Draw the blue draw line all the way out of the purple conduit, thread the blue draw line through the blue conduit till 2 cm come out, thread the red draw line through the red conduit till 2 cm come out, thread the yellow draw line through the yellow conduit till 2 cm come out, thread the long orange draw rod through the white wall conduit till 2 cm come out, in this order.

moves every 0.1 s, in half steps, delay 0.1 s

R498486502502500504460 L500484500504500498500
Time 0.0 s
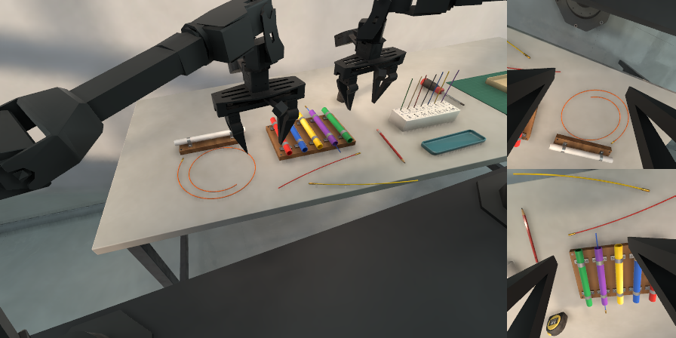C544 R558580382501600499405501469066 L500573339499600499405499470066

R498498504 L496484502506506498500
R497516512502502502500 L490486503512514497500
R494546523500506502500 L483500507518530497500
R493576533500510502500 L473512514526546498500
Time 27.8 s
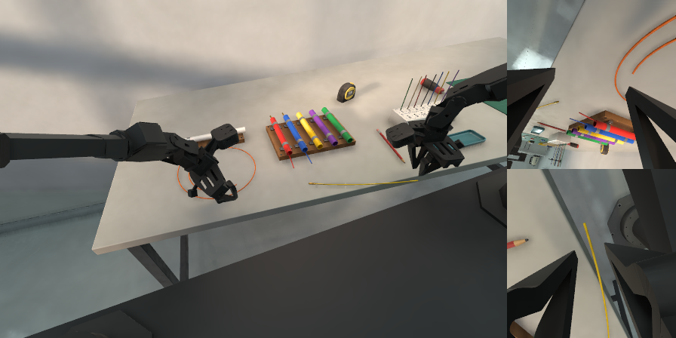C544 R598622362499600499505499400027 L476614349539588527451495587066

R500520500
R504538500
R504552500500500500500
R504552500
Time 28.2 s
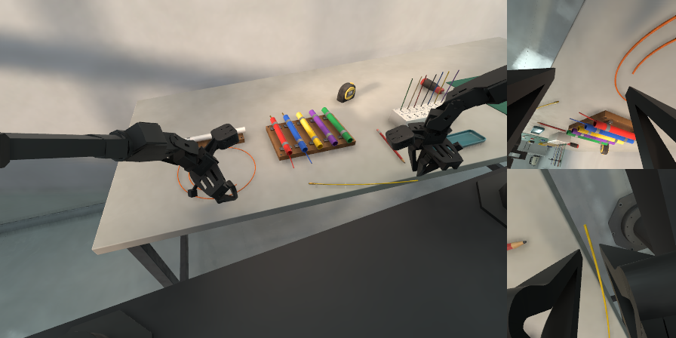C544 R598624362498600500505500400018 L476614349539588527451495587066

R502544500
R502530500
R502518502
hold
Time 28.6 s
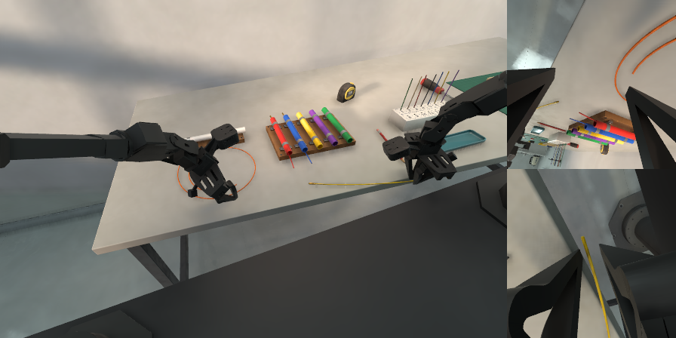C544 R598632362499600500505500400018 L476614349539588527451495587066

hold
R500502500500500500500
R500502500500500500483
hold
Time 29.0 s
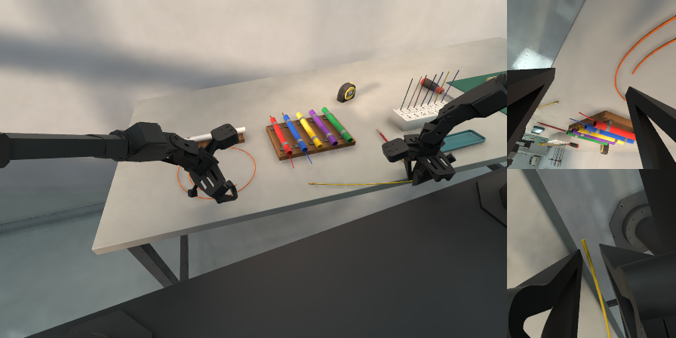C544 R598633362499600500505500400018 L476614349539588527451495587066

hold
hold
hold
hold
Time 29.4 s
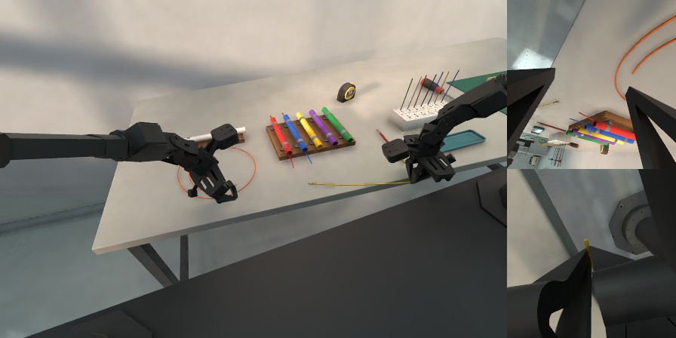C544 R598633362499600500505500400001 L476614349539588527451495587066

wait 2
R496484496500502504500
R489468493501504508500
R479436488501508516500
R468412483504512524500
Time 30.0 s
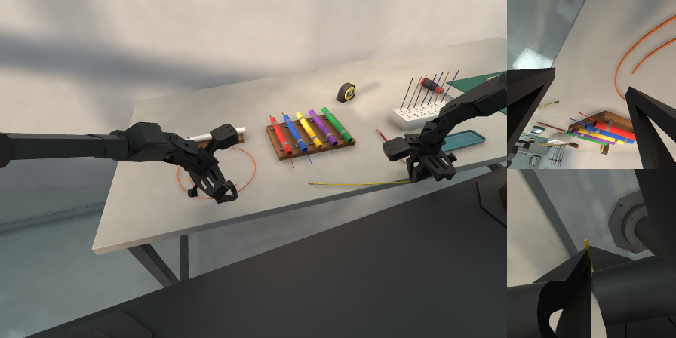C544 R598630361496600499503499400001 L476614349539588527451495587066

R462396477502516526500
R458394471502518526500
R453408464502526524500
R448428458504534520500
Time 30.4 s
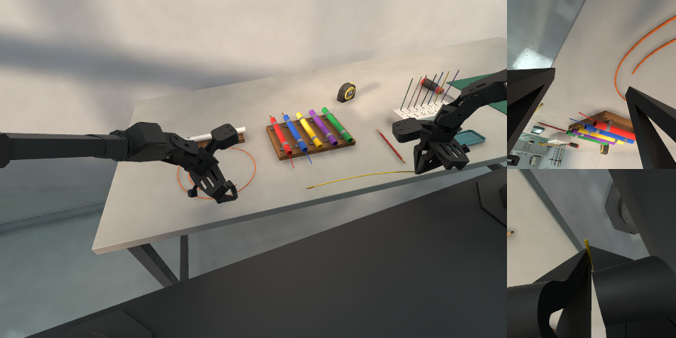C544 R593615356485599501492500400001 L476614349539588527451495587066

R444456452503544512500
R439476447502550506500
R435486445502552504500
R435494443502552502500
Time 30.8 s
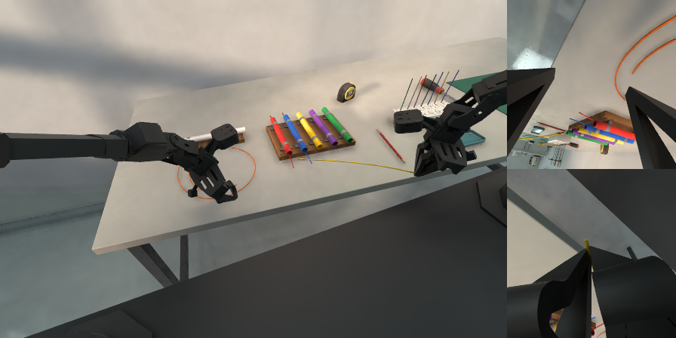C544 R586611348482598506466499406001 L476614349539588527451495587066

R435496443502552502500
R437496443502554502500
R437496443502554502500
R437496443502554502500
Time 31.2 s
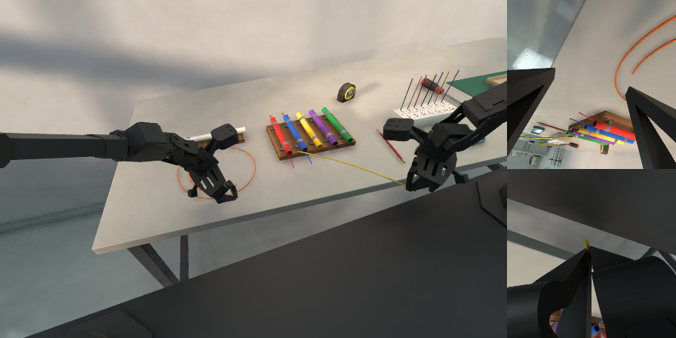C544 R576612338486598512433499426001 L476614349539588527451495587066

R437496441500554502500
R437496439500554502500
R439498439500554502500
R439498441500554502500
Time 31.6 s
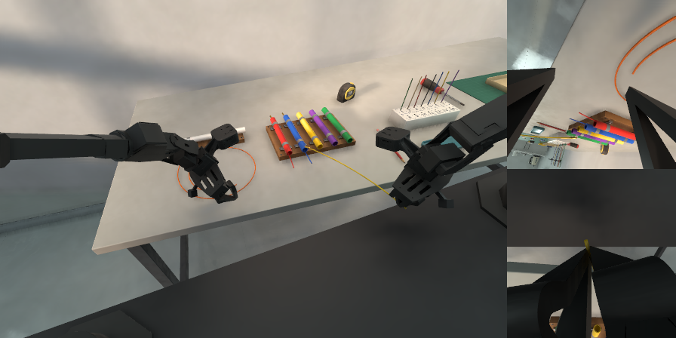C544 R568613328491598516412500452001 L476614349539588527451495587066

R441502445496550502500
R442504455492544501500
R449506468488532501500
R458506481488520501500
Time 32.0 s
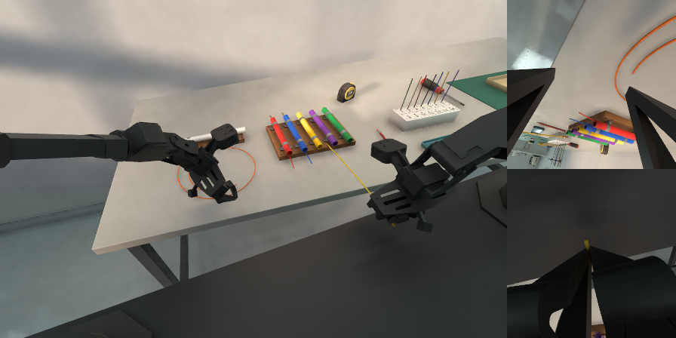C544 R561615321496599515403500475001 L476614349539588527451495587066

hold
hold
hold
hold
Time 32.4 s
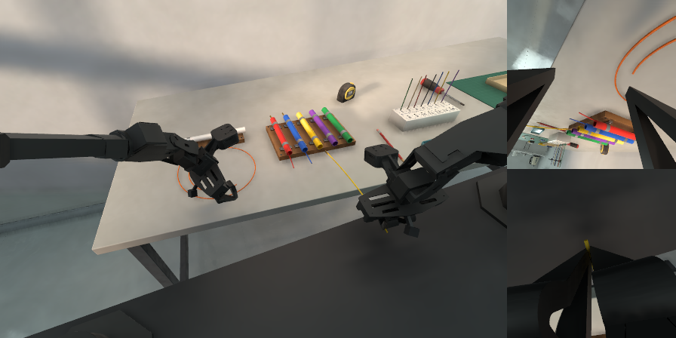C544 R558616320498599511402500481001 L476614349539588527451495587066

hold
hold
hold
R486490503
R487490507
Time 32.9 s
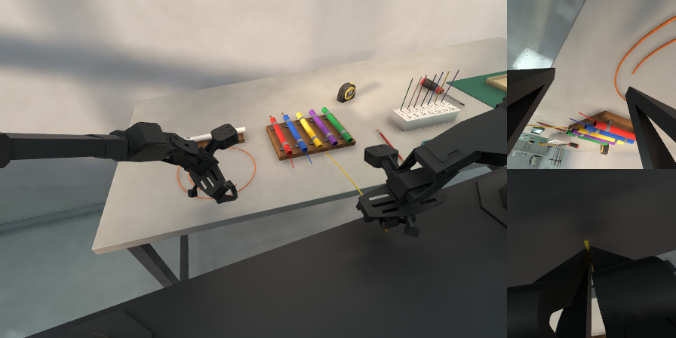C544 R558616320498599511402500481001 L476614349539588527451495587066

R485490515498500504500
R486492521496500504500
R484492525
R482490528496502502500
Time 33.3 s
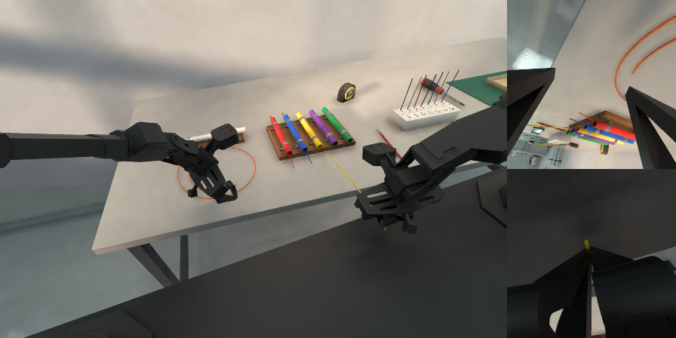C544 R558616321498599511402500480001 L476614349539588527451495587066

R482490530496502502500
R481488532
R479488540
R478490548
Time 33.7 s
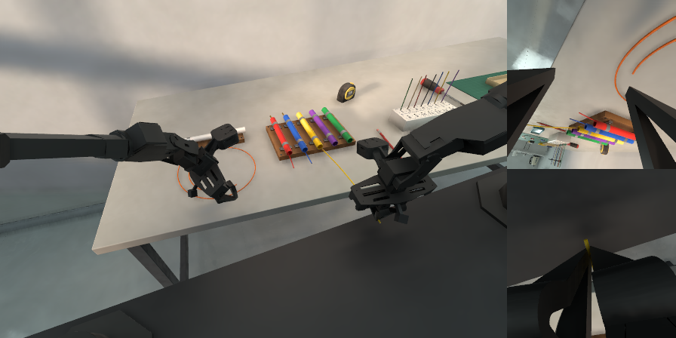C544 R556616327498600509402500481001 L476614349539588527451495587066

R475494564496502504500
R473500583
R468504599496502504500
R463508611496502504500
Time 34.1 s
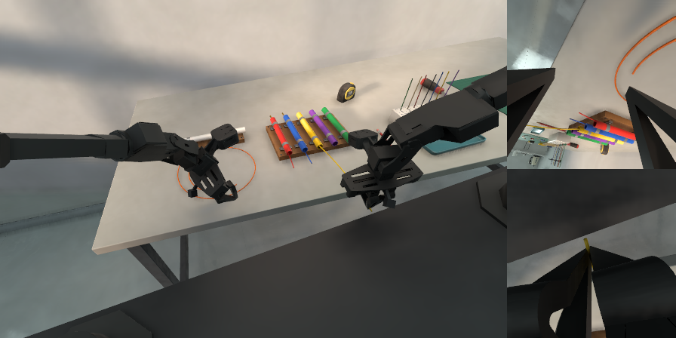C544 R554617337499600508402500480001 L476614349539588527451495587066

R461510616494502504500
R462510620494502504500
R464510621494502504500
R466510621
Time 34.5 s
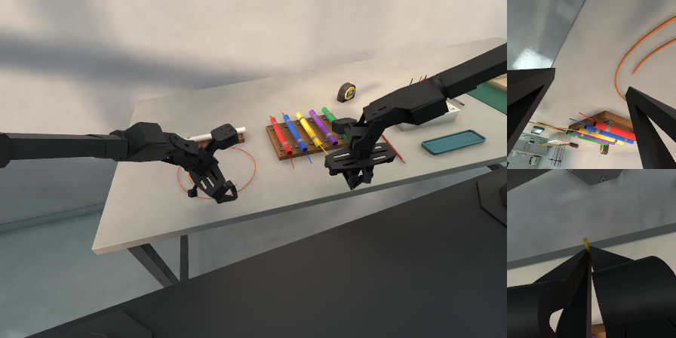C544 R550621355499600504402500480001 L476614349539588527451495587066

R466510621496502502500
R464508619496502502500
R467504613496502502500
R470500603496502504500
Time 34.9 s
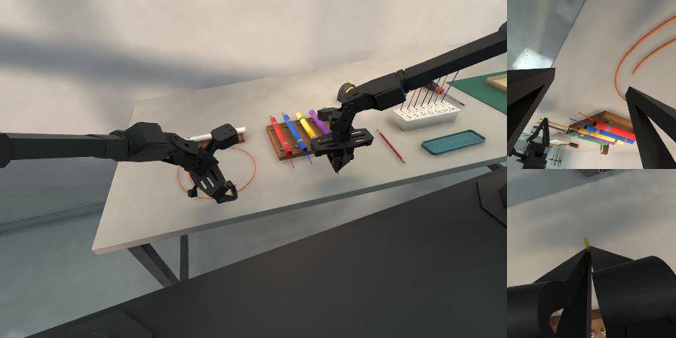C544 R546624374500600502402500480001 L476614349539588527451495587066

R476494578
R480490554
R484488529
hold
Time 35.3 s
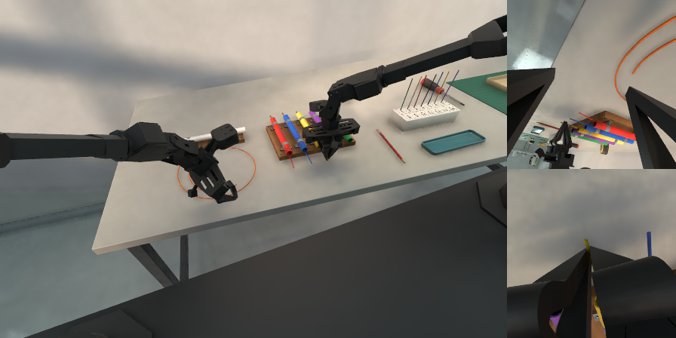C544 R544625385499600500402499481001 L476614349539588527451495587066

hold
hold
hold
hold
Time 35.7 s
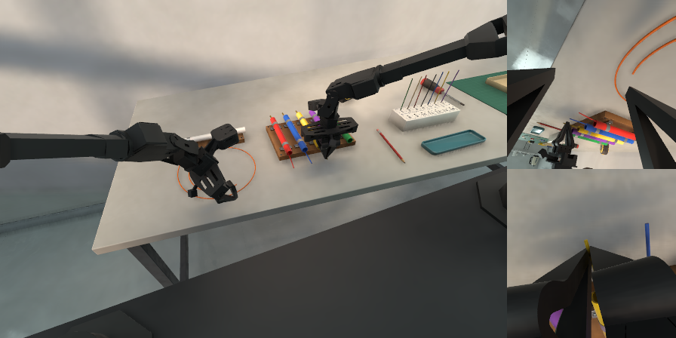C544 R543626386499600500402499481001 L476614349539588527451495587066

R491486507
hold
hold
hold
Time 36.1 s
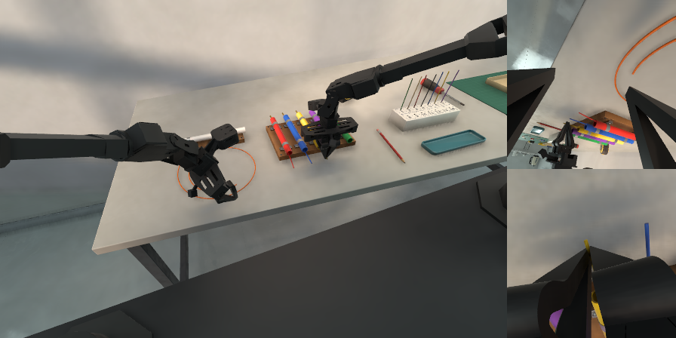C544 R543625386499600500402499481001 L476614349539588527451495587066

hold
R491488507502500504521
hold
hold
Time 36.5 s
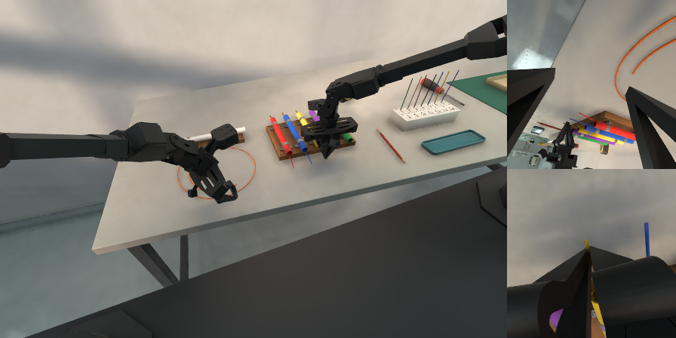C544 R543625386499600500402499481007 L476614349539588527451495587066

hold
hold
hold
hold
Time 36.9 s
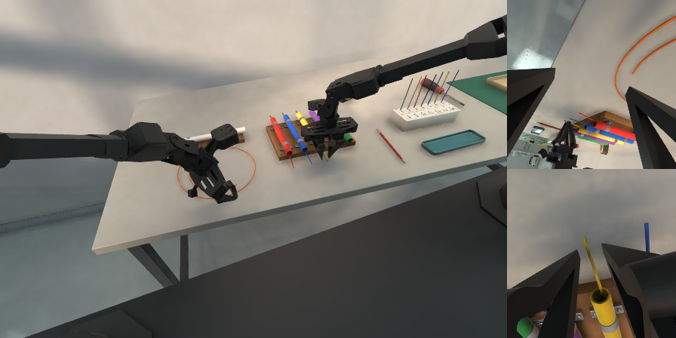C544 R543625386499600500402499481022 L476614349539588527451495587066

hold
hold
hold
hold
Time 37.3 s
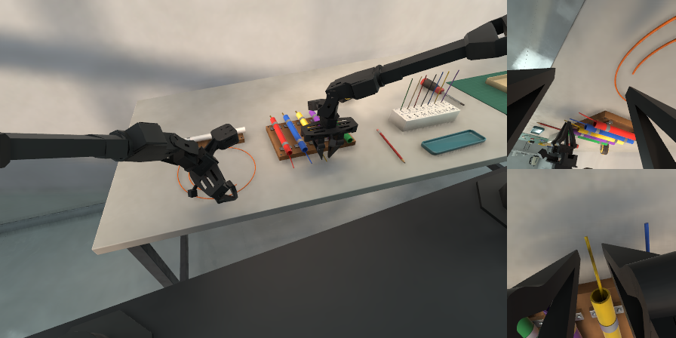C544 R543625386499600500402499481022 L476614349539588527451495587066

hold
hold
hold
hold
